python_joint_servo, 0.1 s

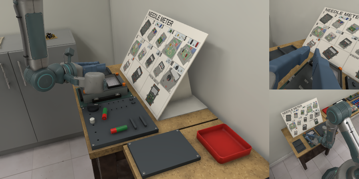R joints 14 51 135 154 84 -4, 601 -25 73, 95 22 -20, 23 -97 2, 14. Torso joints 162. Base. Camera 282 -766 431, 46 73 -50, 84 -55 -3
arm.servo_j([0.237, 0.882, 2.357, 2.682, 1.458, -0.064])
arm.gripper.move(0.014)
torso.move(0.162)
base.move(0.000, 0.000, 0.000)

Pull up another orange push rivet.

arm.servo_j([0.237, 0.857, 2.222, 2.657, 1.237, 0.011])
